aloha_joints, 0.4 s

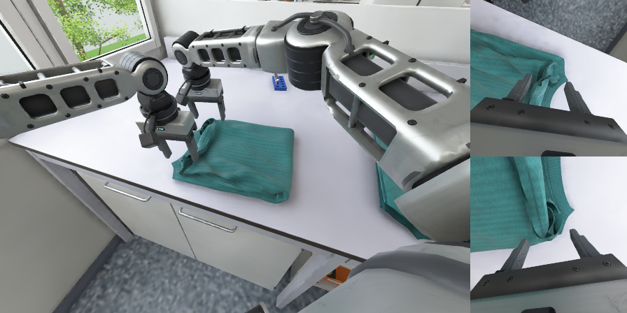R joints 99 12 -114 48 98 -78 70, 627 -169 66, 16 -18 -97, 58 81 -6, 81. L joints 93 7 -94 75 94 -81 32, 481 -45 65, 4 -11 -99, 59 80 -6, 66. Torso joints 417. Base. Head -24 45. Camera 115 -33 393, 65 -29 -70, -41 -91 0
[1.626, 0.117, -1.644, 1.312, 1.643, -1.405, 0.559, 0.60, 1.732, 0.210, -1.992, 0.834, 1.708, -1.366, 1.219, 0.74, 0.417, 0.000, 0.000, 0.000, -0.419, 0.780]

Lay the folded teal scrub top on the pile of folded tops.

[1.620, 0.112, -1.647, 1.303, 1.638, -1.401, 0.556, 0.60, 1.723, 0.198, -1.998, 0.817, 1.700, -1.367, 1.236, 0.74, 0.417, 0.000, 0.000, 0.000, -0.419, 0.780]
